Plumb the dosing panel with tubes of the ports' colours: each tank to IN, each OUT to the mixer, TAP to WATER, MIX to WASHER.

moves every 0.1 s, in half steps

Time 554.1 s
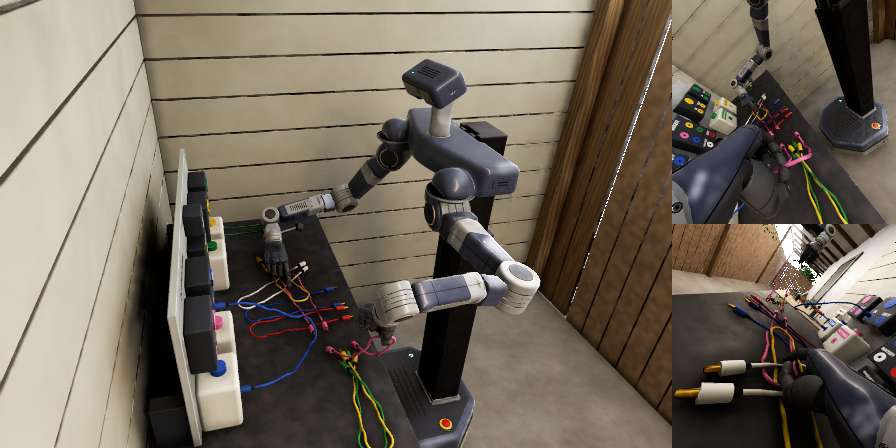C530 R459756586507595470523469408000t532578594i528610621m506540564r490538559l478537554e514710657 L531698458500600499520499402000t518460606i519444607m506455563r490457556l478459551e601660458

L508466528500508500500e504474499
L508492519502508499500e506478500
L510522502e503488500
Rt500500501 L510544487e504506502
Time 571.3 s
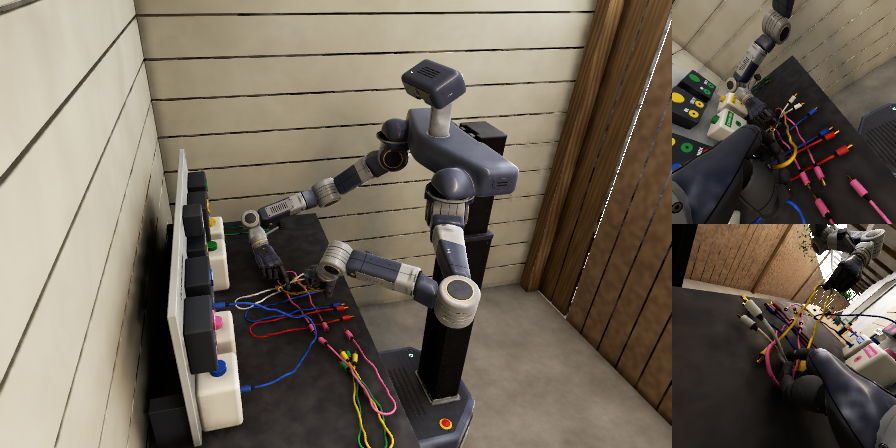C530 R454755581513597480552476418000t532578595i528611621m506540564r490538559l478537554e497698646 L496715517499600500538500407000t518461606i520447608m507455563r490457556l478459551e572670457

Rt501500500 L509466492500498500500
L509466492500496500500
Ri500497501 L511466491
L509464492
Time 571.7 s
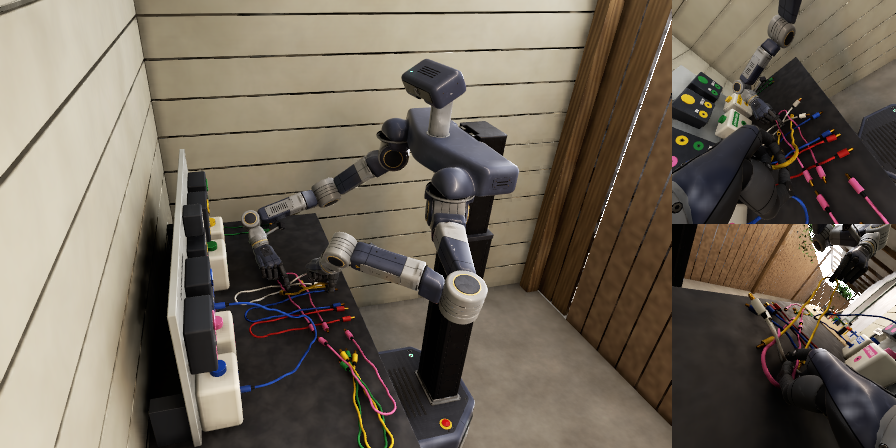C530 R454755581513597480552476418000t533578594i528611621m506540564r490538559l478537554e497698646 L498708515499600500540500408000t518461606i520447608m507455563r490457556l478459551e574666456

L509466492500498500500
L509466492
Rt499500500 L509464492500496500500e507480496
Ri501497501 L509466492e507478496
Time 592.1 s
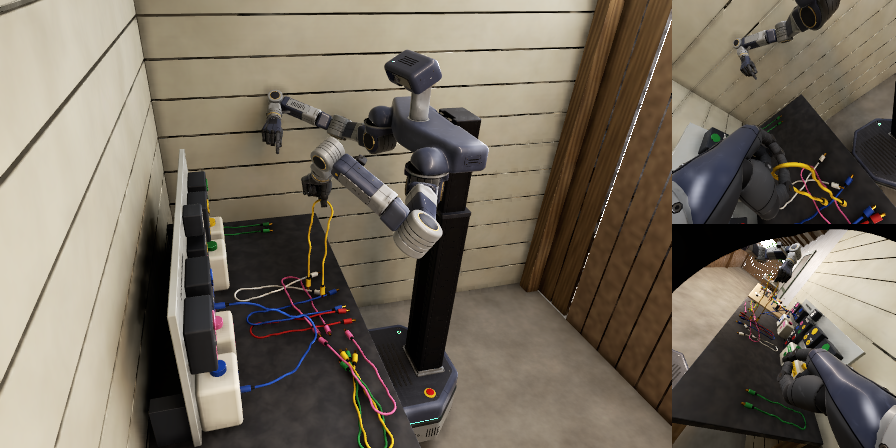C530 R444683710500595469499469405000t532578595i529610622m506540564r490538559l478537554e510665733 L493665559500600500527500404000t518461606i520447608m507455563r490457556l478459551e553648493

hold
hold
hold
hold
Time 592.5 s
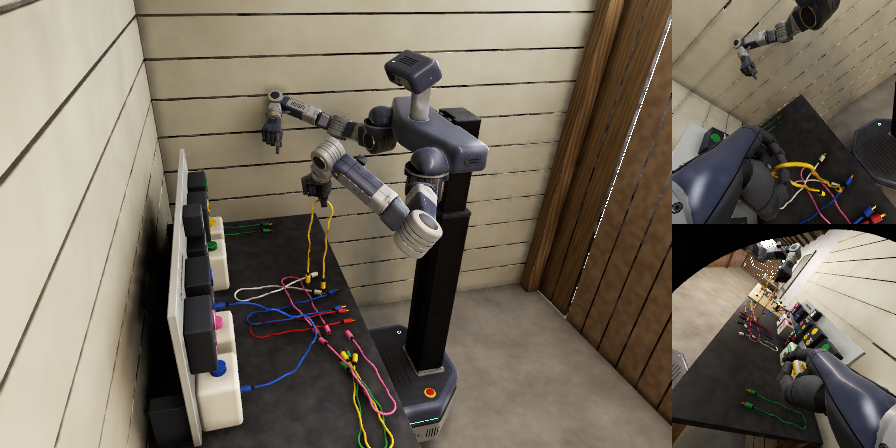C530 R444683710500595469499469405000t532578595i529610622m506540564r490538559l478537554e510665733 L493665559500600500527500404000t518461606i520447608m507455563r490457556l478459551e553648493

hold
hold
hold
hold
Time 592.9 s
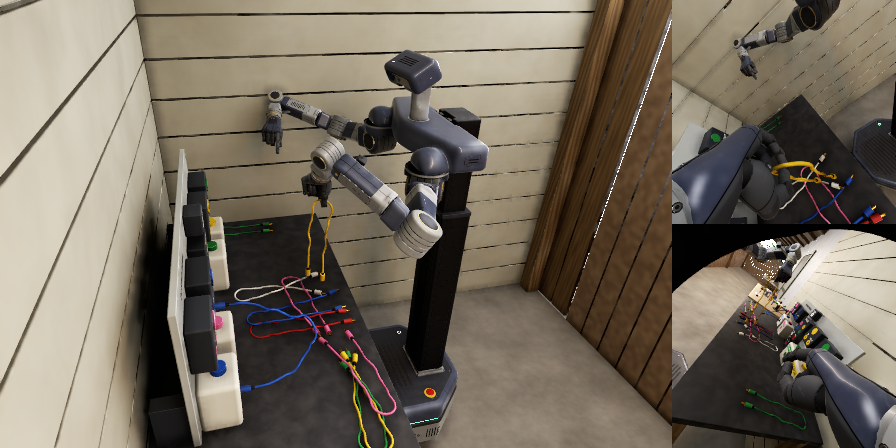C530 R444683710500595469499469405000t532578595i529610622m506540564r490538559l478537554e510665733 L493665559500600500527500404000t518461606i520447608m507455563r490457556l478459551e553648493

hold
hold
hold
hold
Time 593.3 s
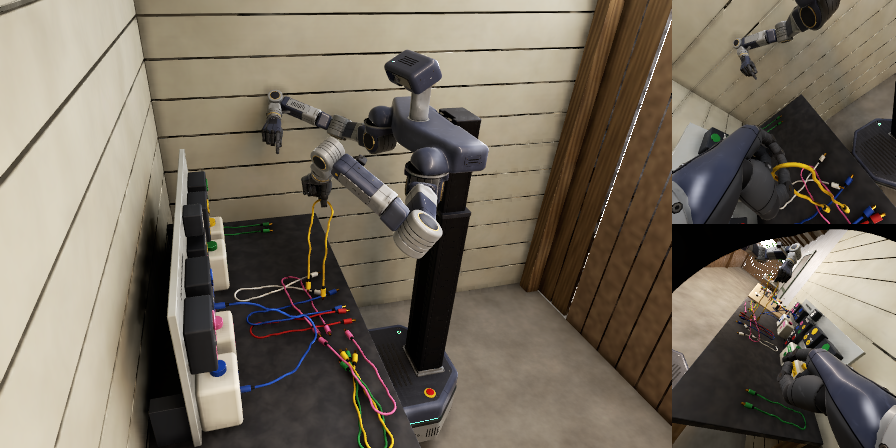C530 R444683710500595469499469405000t532578595i529610622m506540564r490538559l478537554e510665733 L493665559500600500527500404000t518461606i520447608m507455563r490457556l478459551e553648493

hold
hold
hold
hold
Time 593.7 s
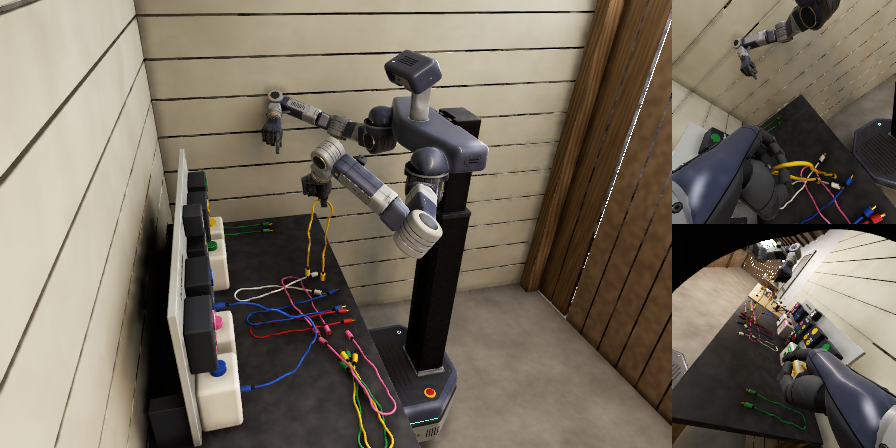C530 R444683710500595469499469405000t532578595i529610622m506540564r490538559l478537554e510665733 L493665559500600500527500404000t518461606i520447608m507455563r490457556l478459551e553648493

hold
hold
hold
hold
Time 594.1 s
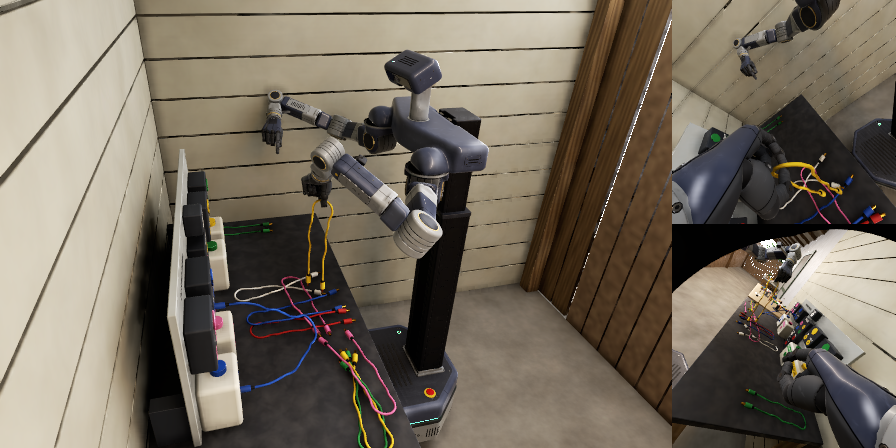C530 R444683710500595469499469405000t532578595i529610622m506540564r490538559l478537554e510665733 L493665559500600500527500404000t518461606i520447608m507455563r490457556l478459551e553648493

hold
hold
hold
hold
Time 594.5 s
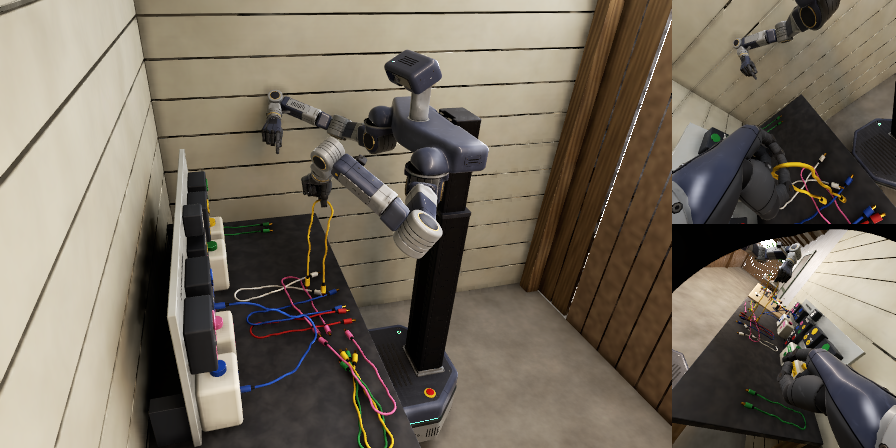C530 R444683710500595469499469405000t532578595i529610622m506540564r490538559l478537554e510665733 L493665559500600500527500404000t518461606i520447608m507455563r490457556l478459551e553648493

hold
hold
hold
hold
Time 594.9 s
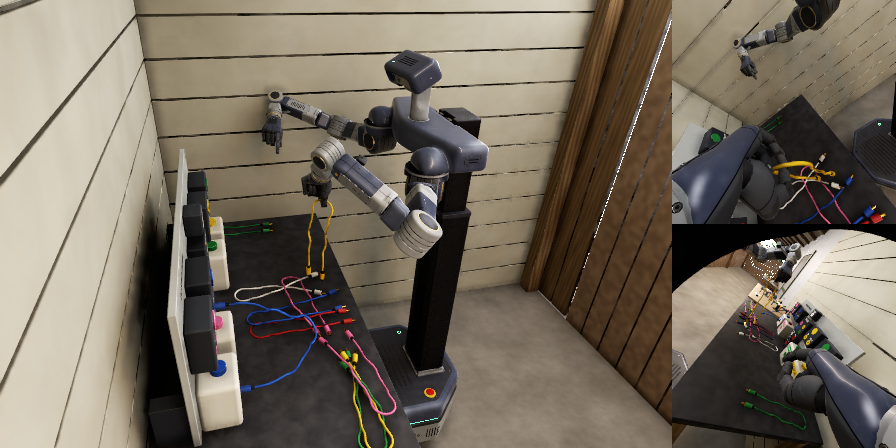C530 R444683710500595469499469405000t532578595i529610622m506540564r490538559l478537554e510665733 L493665559500600500527500404000t518461606i520447608m507455563r490457556l478459551e553648493

hold
hold
hold
hold
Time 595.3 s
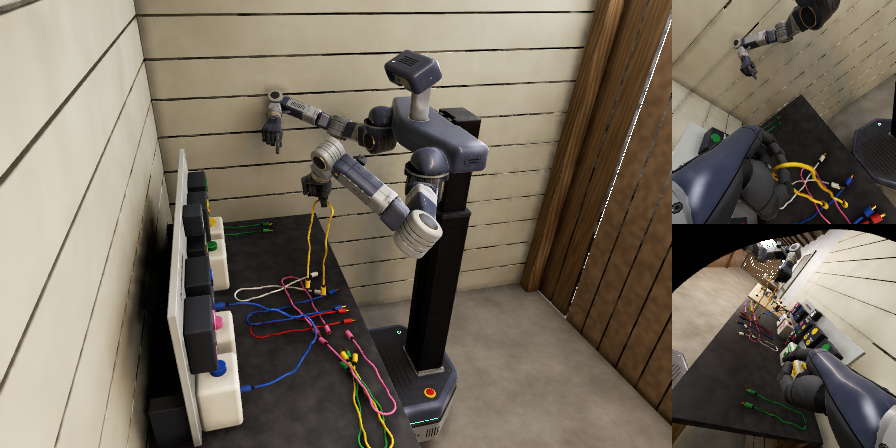C530 R444683710500595469499469405000t532578595i529610622m506540564r490538559l478537554e510665733 L493665559500600500527500404000t518461606i520447608m507455563r490457556l478459551e553648493

hold
hold
hold
hold
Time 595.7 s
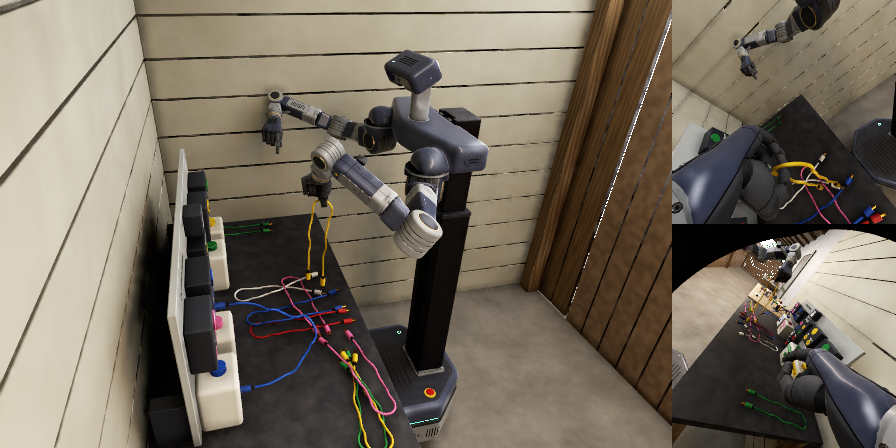C530 R444683710500595469499469405000t532578595i529610622m506540564r490538559l478537554e510665733 L493665559500600500527500404000t518461606i520447608m507455563r490457556l478459551e553648493

hold
hold
hold
hold
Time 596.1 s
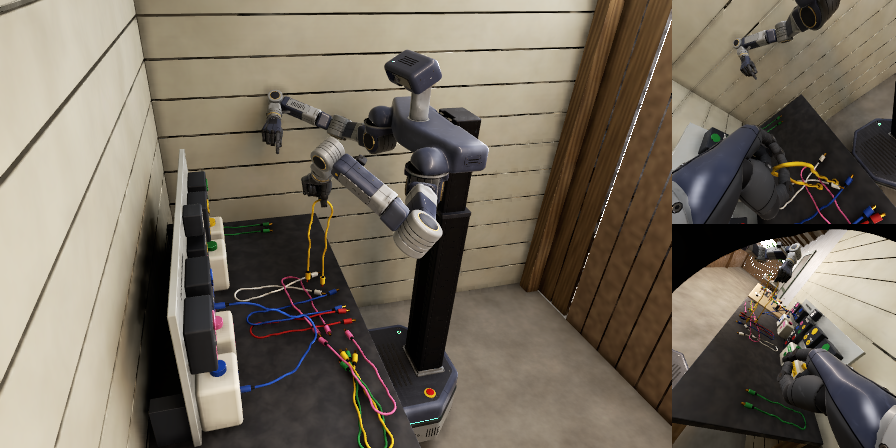C530 R444683710500595469499469405000t532578595i529610622m506540564r490538559l478537554e510665733 L493665559500600500527500404000t518461606i520447608m507455563r490457556l478459551e553648493

hold
hold
hold
hold
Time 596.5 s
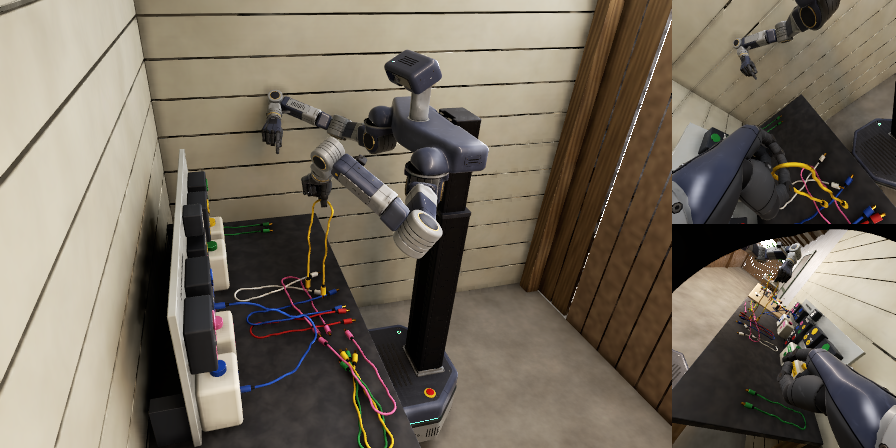C530 R444683710500595469499469405000t532578595i529610622m506540564r490538559l478537554e510665733 L493665559500600500527500404000t518461606i520447608m507455563r490457556l478459551e553648493

hold
hold
hold
hold
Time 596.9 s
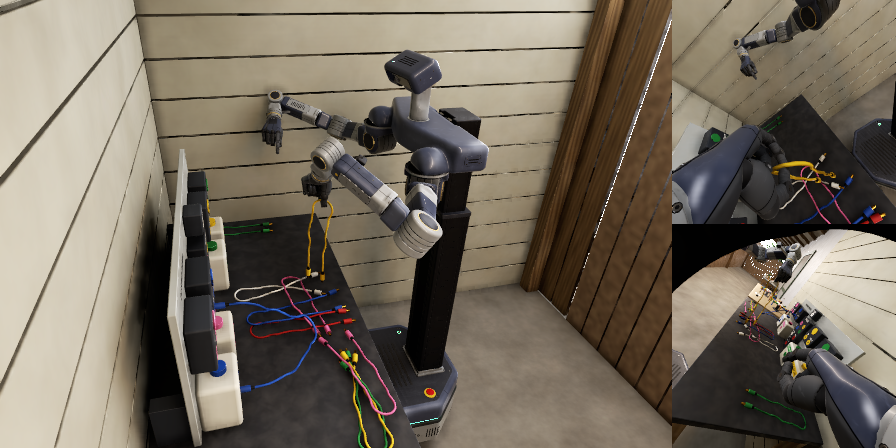C530 R444683710500595469499469405000t532578595i529610622m506540564r490538559l478537554e510665733 L493665559500600500527500404000t518461606i520447608m507455563r490457556l478459551e553648493

hold
hold
hold
hold
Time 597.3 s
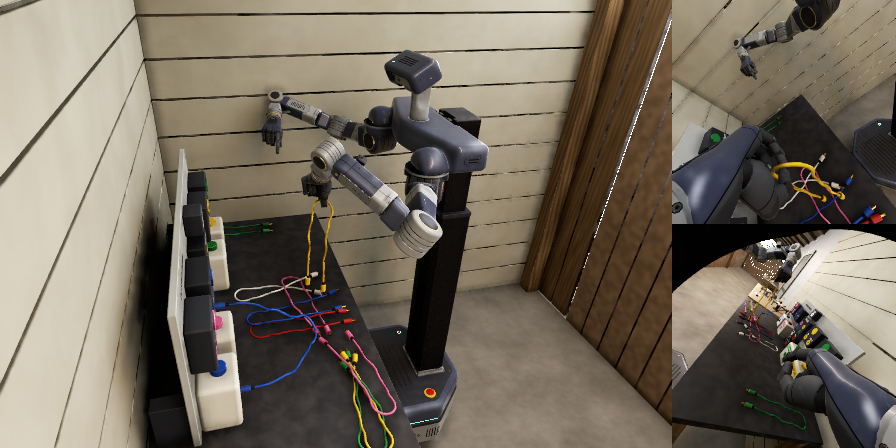C530 R444683710500595469499469405000t532578595i529610622m506540564r490538559l478537554e510665733 L493665559500600500527500404000t518461606i520447608m507455563r490457556l478459551e553648493

hold
hold
hold
hold
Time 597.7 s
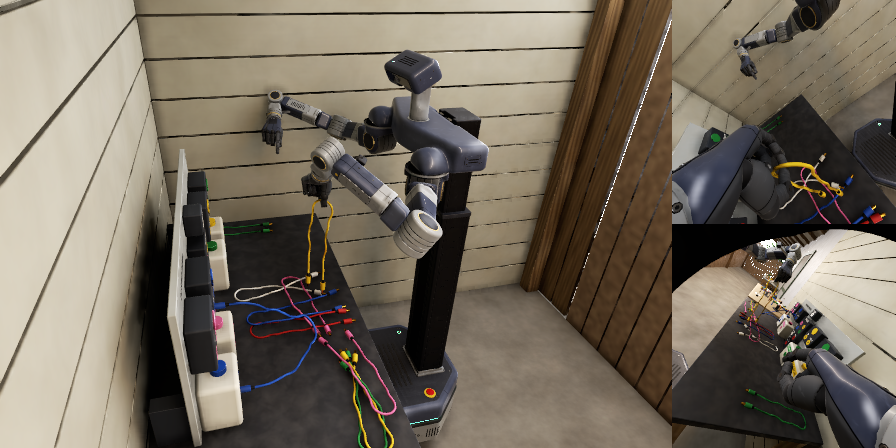C530 R444683710500595469499469405000t532578595i529610622m506540564r490538559l478537554e510665733 L493665559500600500527500404000t518461606i520447608m507455563r490457556l478459551e553648493

hold
hold
hold
hold
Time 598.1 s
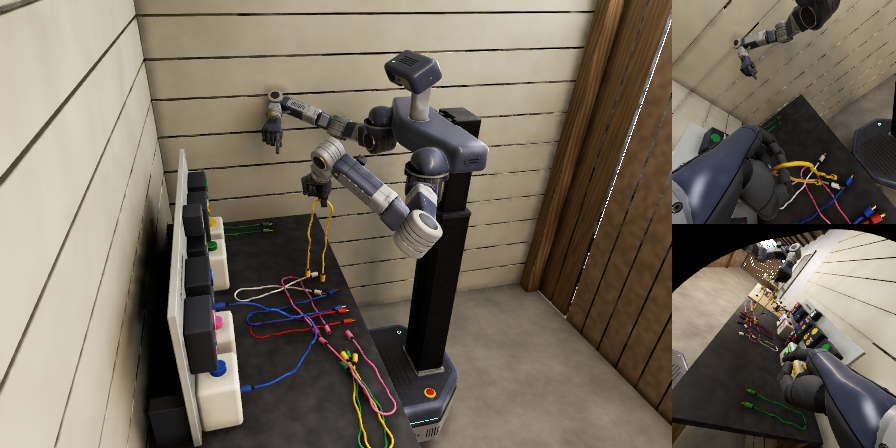C530 R444683710500595469499469405000t532578595i529610622m506540564r490538559l478537554e510665733 L493665559500600500527500404000t518461606i520447608m507455563r490457556l478459551e553648493

hold
hold
hold
hold
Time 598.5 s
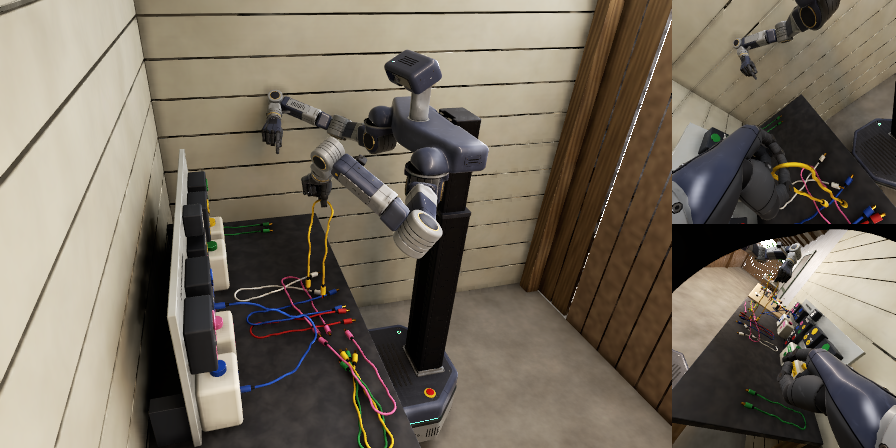C530 R444683710500595469499469405000t532578595i529610622m506540564r490538559l478537554e510665733 L493665559500600500527500404000t518461606i520447608m507455563r490457556l478459551e553648493

hold
hold
hold
hold
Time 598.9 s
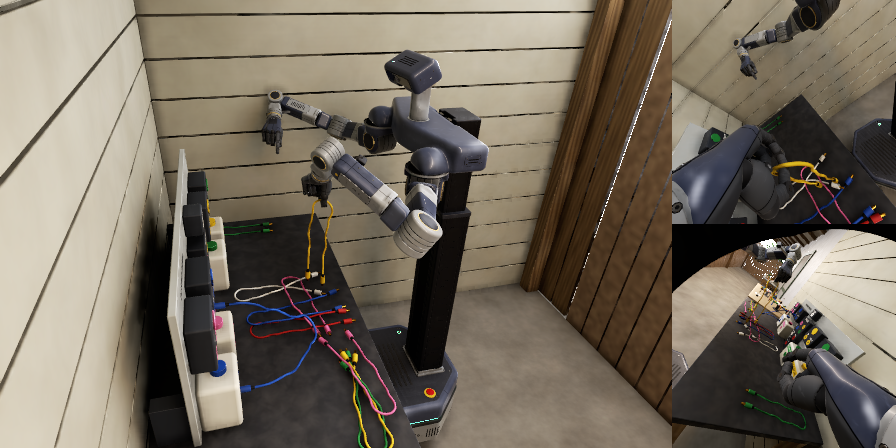C530 R444683710500595469499469405000t532578595i529610622m506540564r490538559l478537554e510665733 L493665559500600500527500404000t518461606i520447608m507455563r490457556l478459551e553648493

hold
hold
hold
hold
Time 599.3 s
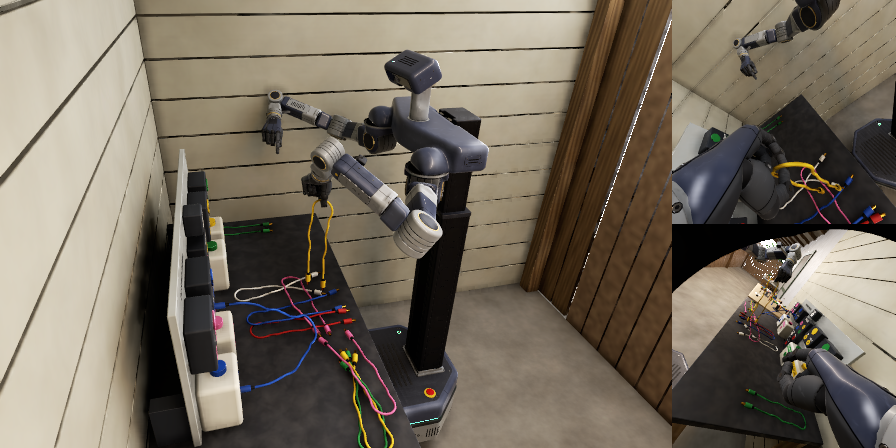C530 R444683710500595469499469405000t532578595i529610622m506540564r490538559l478537554e510665733 L493665559500600500527500404000t518461606i520447608m507455563r490457556l478459551e553648493

hold
hold
hold
hold
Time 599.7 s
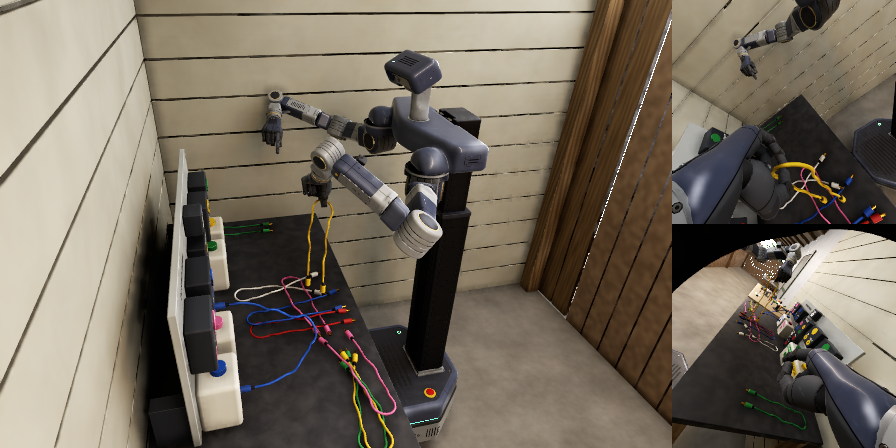C530 R444683710500595469499469405000t532578595i529610622m506540564r490538559l478537554e510665733 L493665559500600500527500404000t518461606i520447608m507455563r490457556l478459551e553648493

hold
hold
hold
hold
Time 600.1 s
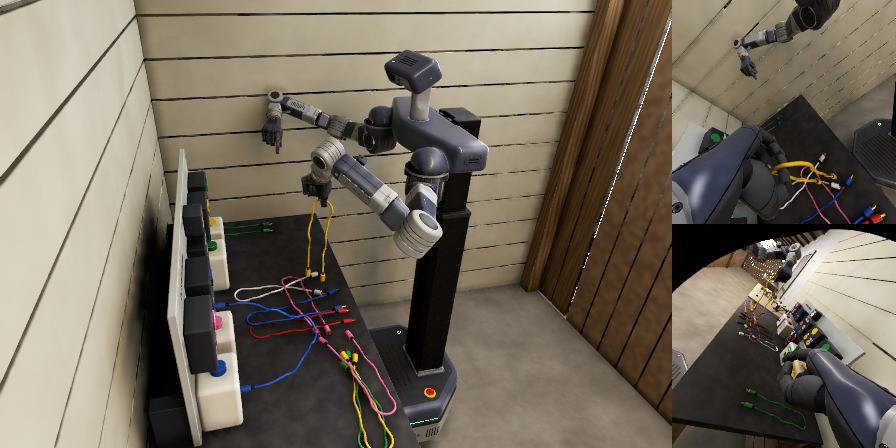C530 R444683710500595469499469405000t532578595i529610622m506540564r490538559l478537554e510665733 L493665559500600500527500404000t518461606i520447608m507455563r490457556l478459551e553648493

hold
hold
hold
hold
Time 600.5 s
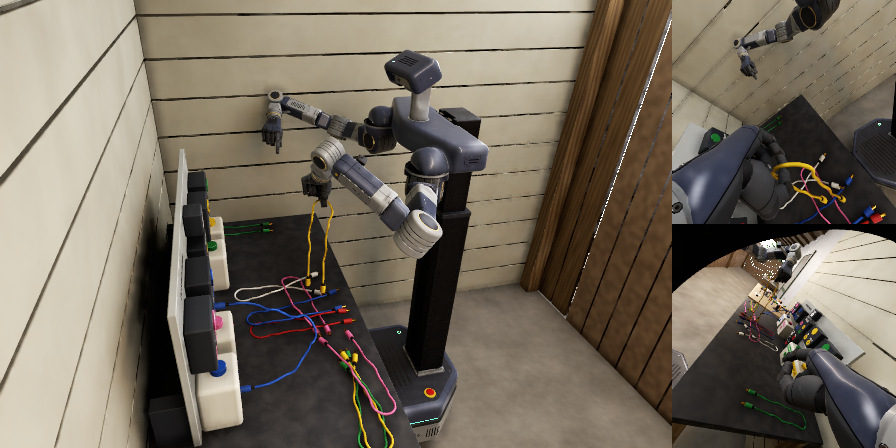C530 R444683710500595469499469405000t532578595i529610622m506540564r490538559l478537554e510665733 L493665559500600500527500404000t518461606i520447608m507455563r490457556l478459551e553648493

hold
hold
hold
hold
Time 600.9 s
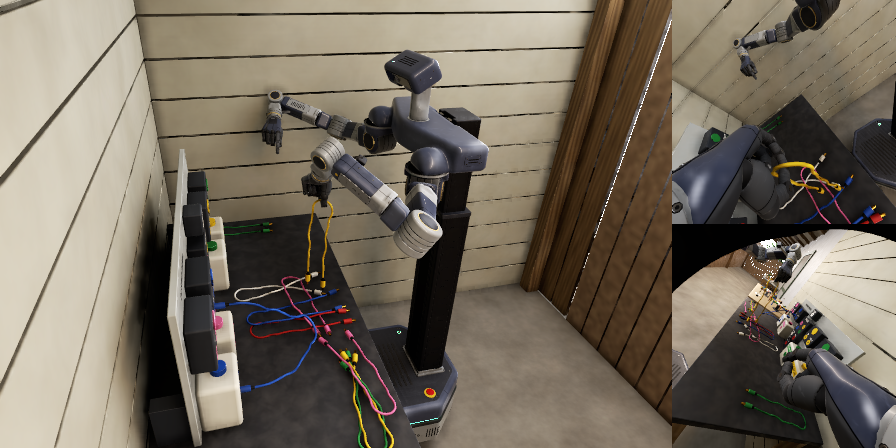C530 R444683710500595469499469405000t532578595i529610622m506540564r490538559l478537554e510665733 L493665559500600500527500404000t518461606i520447608m507455563r490457556l478459551e553648493

hold
hold
hold
hold
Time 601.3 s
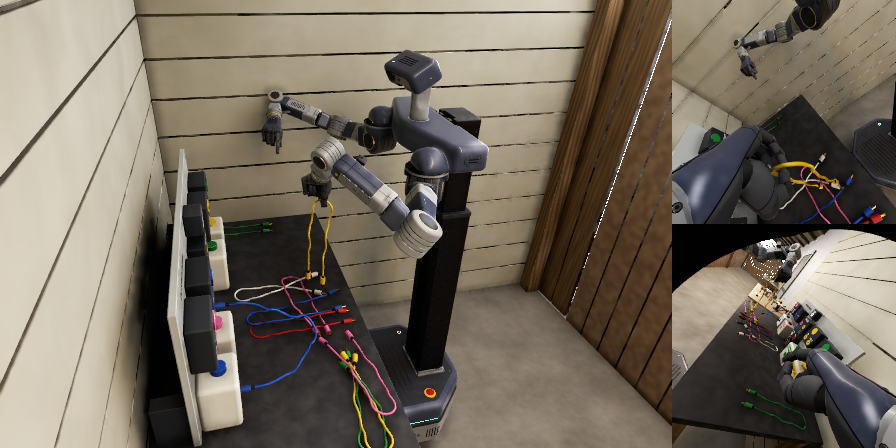C530 R444683710500595469499469405000t532578595i529610622m506540564r490538559l478537554e510665733 L493665559500600500527500404000t518461606i520447608m507455563r490457556l478459551e553648493

hold
hold
hold
L502500511
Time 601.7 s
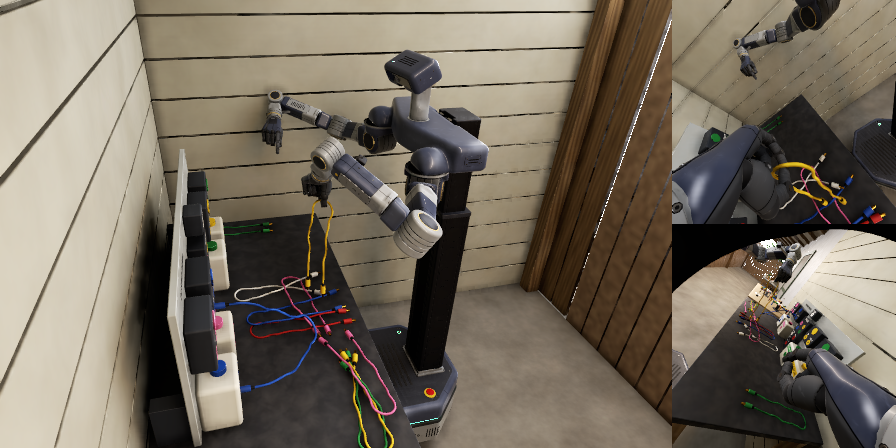C530 R444683710500595469499469405000t532578595i529610622m506540564r490538559l478537554e510665733 L493665559500600500527500404000t518461606i520447608m507455563r490457556l478459551e553648493

L501502528
L498504549
L496504566e459484514
L497506579e453474519
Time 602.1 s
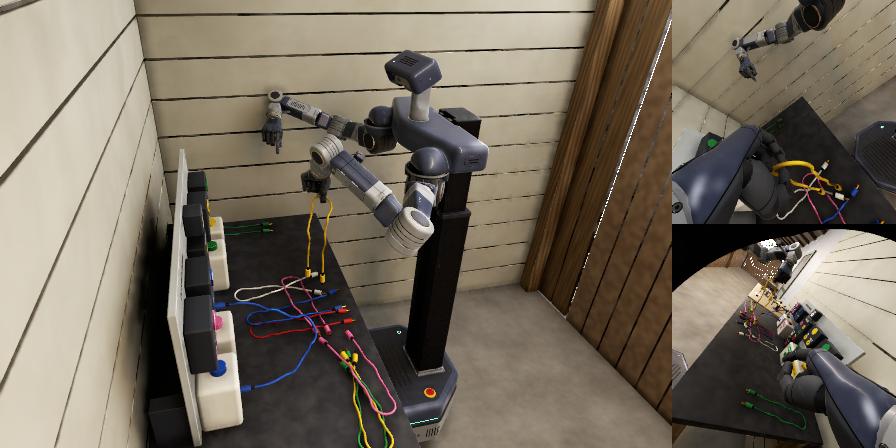C530 R444683710500595469499469405000t532578595i529610622m506540564r490538559l478537554e510665733 L492666569500600500527500404000t518461606i520447608m507455563r490457556l478459551e547647495

L496506585e450474522
L496506585e444478527
L496506582e442480531
L496506582e442476537
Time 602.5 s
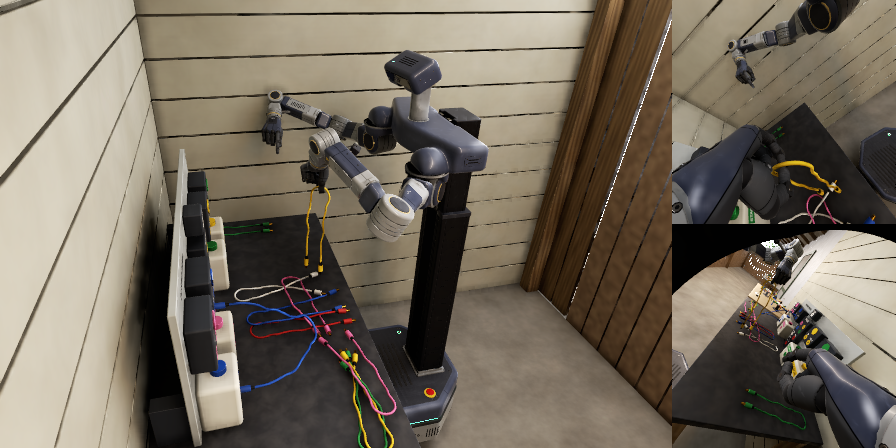C530 R443683710500595469499469405000t532578595i529610622m506540564r490538559l478537554e510665733 L491668586500600499527499404000t518461606i520447608m507455563r490457556l478459551e535641501

L496506585e442478539
L495506583e442476547
L496506582e445476550
L494508582e446478554
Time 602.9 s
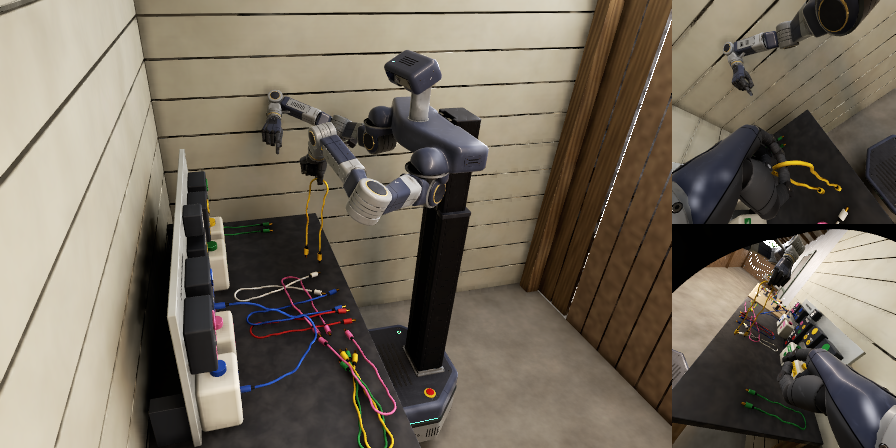C530 R443683710500595469499469405000t532578595i529610622m506540564r490538559l478537554e510665733 L489669607500600499527499404000t518461606i520447608m507455563r490457556l478459551e522635511

L491512582e447484558
L488516579e450490561
L485518578e452492564
L483522578e455498565
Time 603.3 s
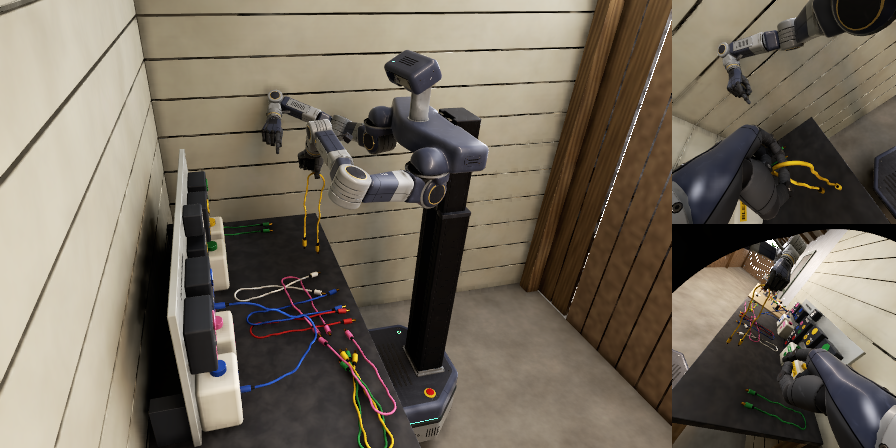C530 R443683710500595469499469405000t532578595i529610622m506540564r490538559l478537554e510665733 L486673625500600499527499404000t518461606i520447608m507455563r490457556l478459551e511632525

L483526575e459502566
L485534571e464510562
L485542568e467516563
L486546567e470520563
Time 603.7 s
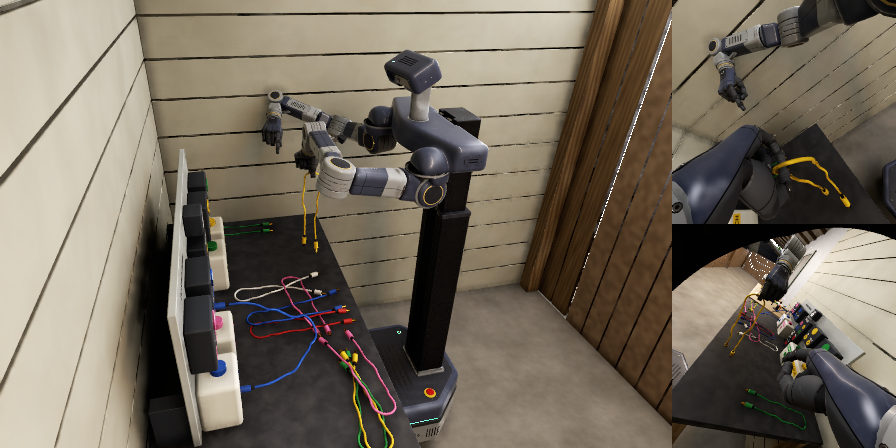C530 R444683710500595469499469405000t532578595i529610622m506540564r490538559l478537554e510665733 L482681641500600499527499404000t518461606i520447608m507455563r490457556l478459551e503633540

L485548566e474524562
L485550563e477528562
L487554561e481528558
L488558557
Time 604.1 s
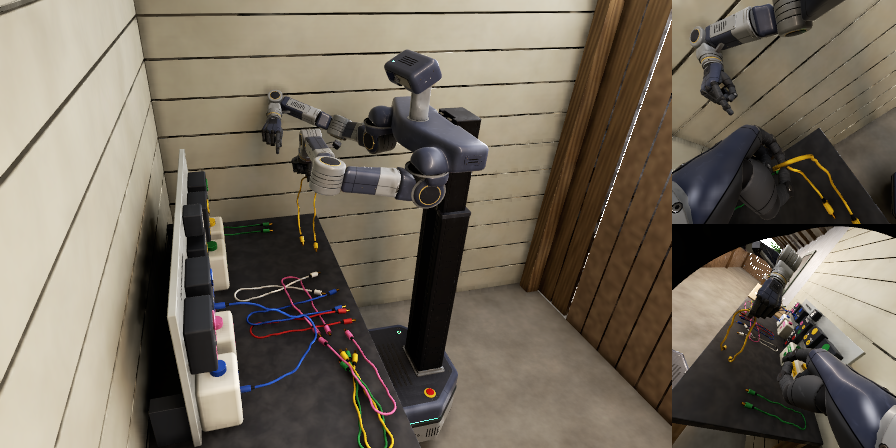C530 R444683710500595469499469405000t532578595i529610622m506540564r490538559l478537554e510665733 L478692656500600500527499404000t518461606i520447608m507455563r490457556l478459551e497638554

L490562553
L489564552
L488564550e495540552
L491566548e497540555
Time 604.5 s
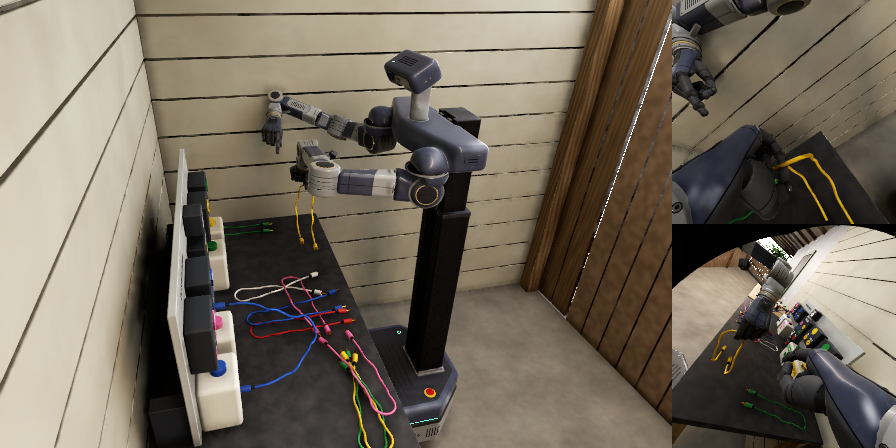C530 R444683710500595469499469405000t532578595i529610622m506540564r490538559l478537554e510665733 L475706668500600499527499404000t518461606i520447608m507455563r490457556l478459551e495647566

L491568545e500542552
L491572542e505544546
L493574538e508548546
L493574535e511550546
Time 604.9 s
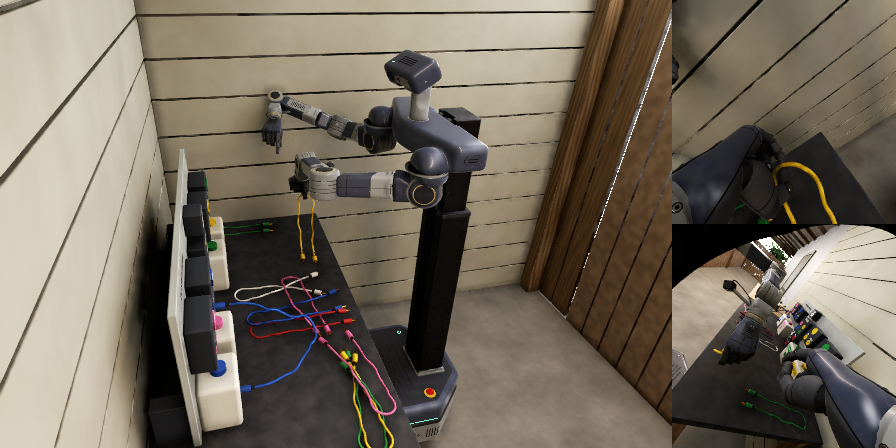C530 R444683710500595469499469405000t532578595i529610622m506540564r490538559l478537554e510665733 L473722677500600499527499404000t518461606i520447608m507455563r490457556l478459551e496657577

L493574532e513550546
L495574528e516550544
L497570524e520550538
L497564518e520544533
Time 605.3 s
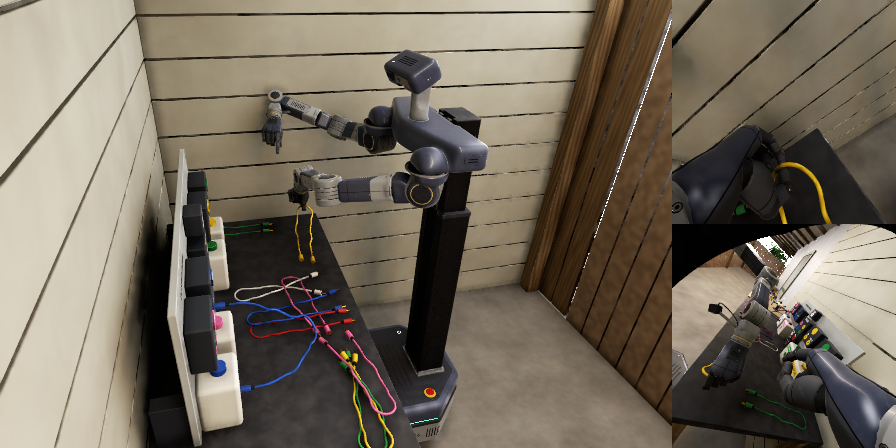C530 R444683710500595469499469405000t532578595i529610622m506540564r490538559l478537554e510665733 L471739684500600499527499404000t518461606i520447608m507455563r490457556l478459551e500668587

L498556513e519536528
L499546508t501494497i501506496m500500503r500501502l500501501
L501540507t500500499i499499499m500501506r500503504l501502506
L501528504t499511501i497486500m500501510r500502506l501502505
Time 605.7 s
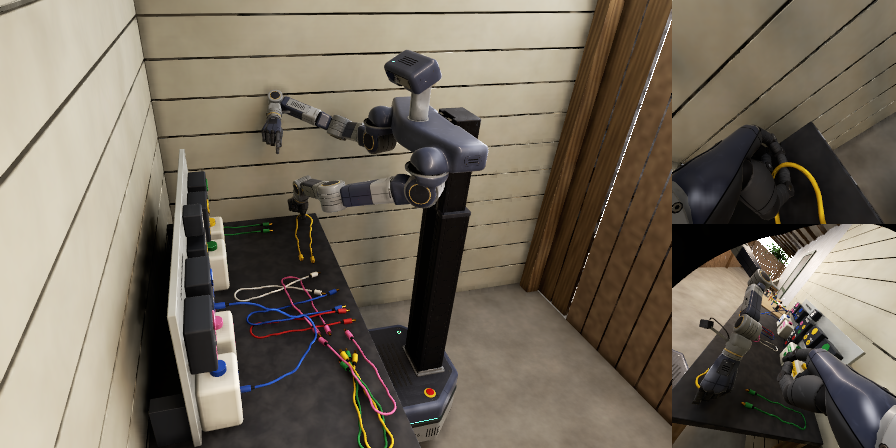C530 R443683710500595469499469405000t532578595i529610622m506540564r490538559l478537554e510665733 L471750686500600500527500404000t518461605i520447607m507456565r490458558l478460553e503675592

L501516502t499509502i498493501m500501508l500501504
L501506502t500511502i498487501m500500502r500500503l500500502
Lt499513502i498486500m499500502r500500502l500500502
Lt499512501r500500502
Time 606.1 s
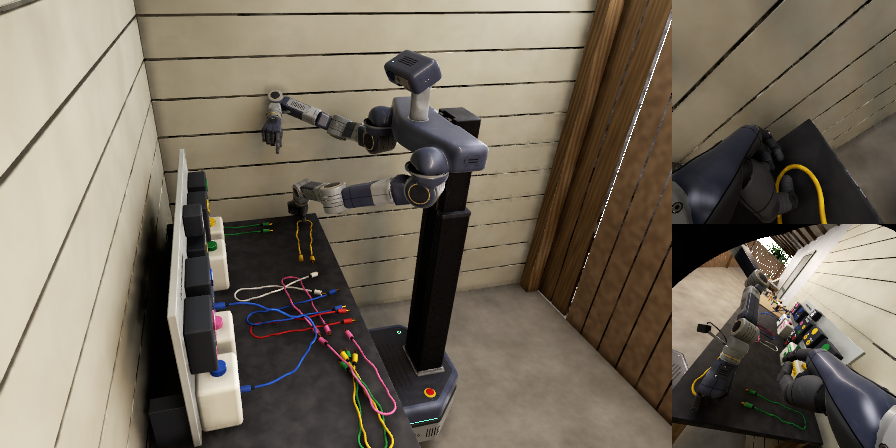C530 R443683710500595469499469405000t532578595i529610622m506540564r490538559l478537554e510665733 L470753687500600500527500404015t517474607i517432608m507457572r490459563l478461557e505677594

Lr500500502l500500502
Lt500503499m500500501r500500502
Lr500500502l501500501
Lt500500499l501500501
L505496496
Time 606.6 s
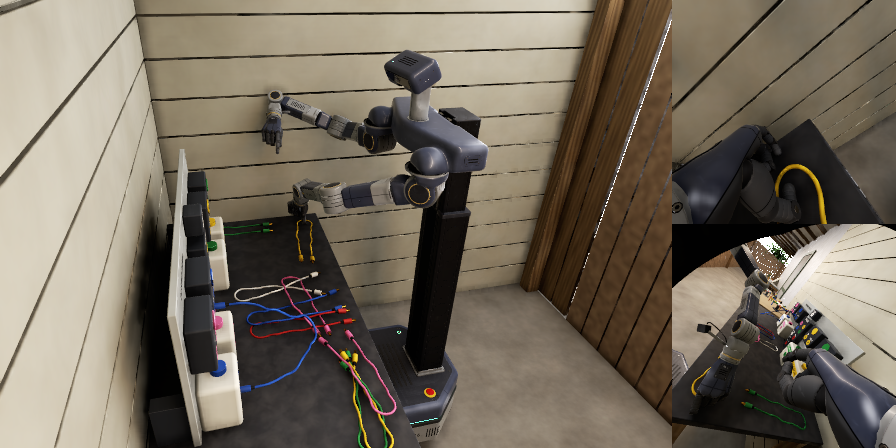C530 R443683710500595469499469405000t532578595i529610622m506540564r490538559l478537554e510665733 L470753687500600500527500404026t516482607i516424608m506457574r490459566l479461559e505677594

L507488489
L507480481
L509472474
L509472471
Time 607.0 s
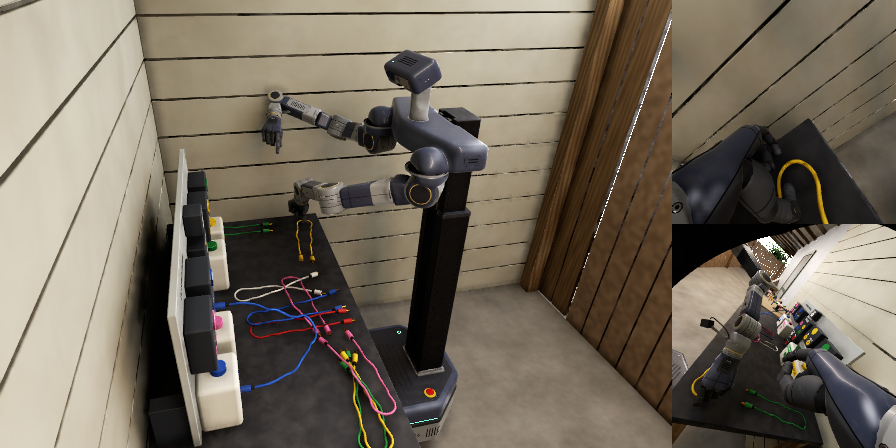C530 R443683710500595469499469405000t532578595i529610622m506540564r490538559l478537554e510665733 L471749683499600500527500404026t516482607i516424608m506457574r490459566l479461560e502674588

L508476475e487480472
L507484484e491484487
L506492492
hold
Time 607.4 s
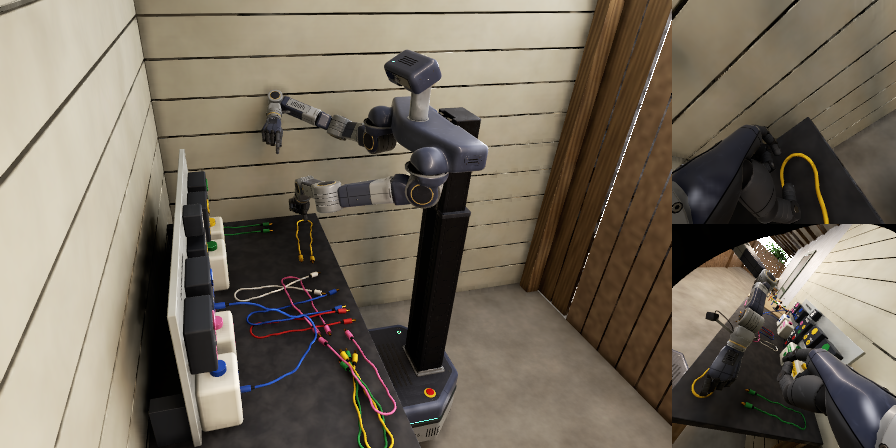C530 R443683710500595469499469405000t532578595i529610622m506540564r490538559l478537554e510665733 L472746680500600500527500404026t516482607i516424608m506457574r490459566l479461560e499670583

L502498499
hold
hold
Lt501502504i500497506m500500505
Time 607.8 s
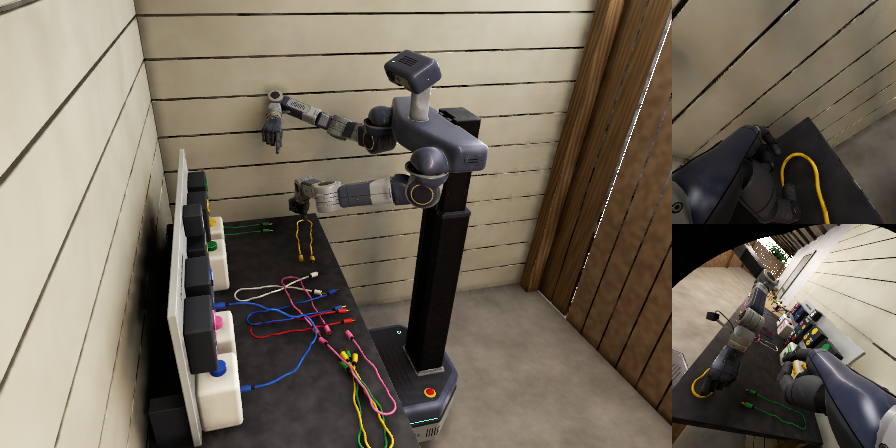C530 R443683710500595469499469405000t532578595i529610622m506540564r490538559l478537554e510665733 L472746680500600500527500404026t516482607i516424608m506457574r490459566l479461560e499670583

Lt501509512i501487514m499495522
Lt501520516i503477516m499476542
Lt501526512i505476510m500445544
Lt498521505i506488504m501444528
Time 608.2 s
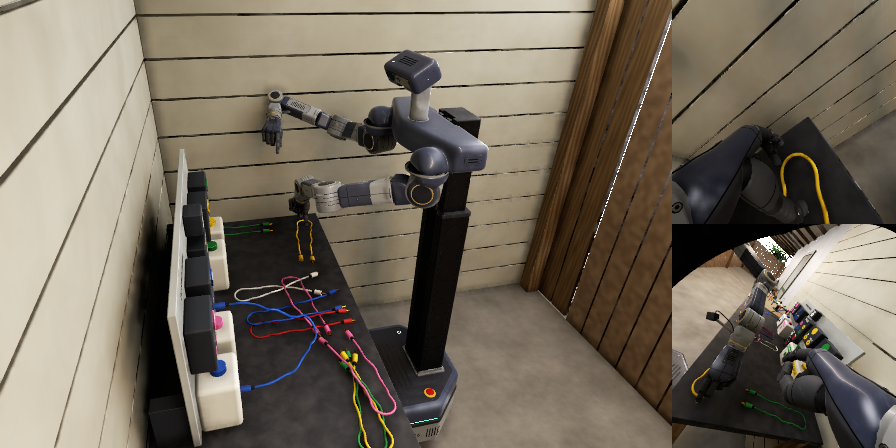C530 R443683710500595469499469405000t532578595i529610622m506540564r490538559l478537554e510665733 L472746680500600500527500404068t518501623i519400625m505435617r490459566l479461560e499670583

Lt498510500i505494499m501464508
Lt498504499m501483500
hold
hold
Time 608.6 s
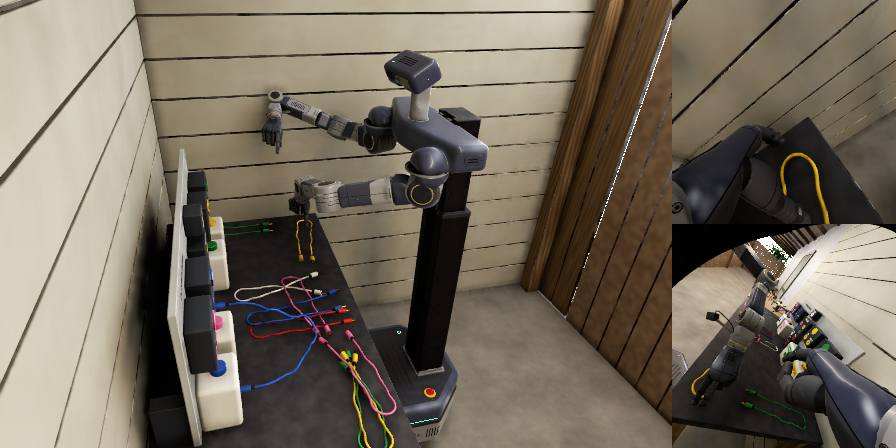C530 R443683710500595469499469405000t532578595i529610622m506540564r490538559l478537554e510665733 L472746680500600500527500404096t515512623i524394624m506394625r490459566l479461560e499670583

L503492497
L503482497
L502468496
L503458495
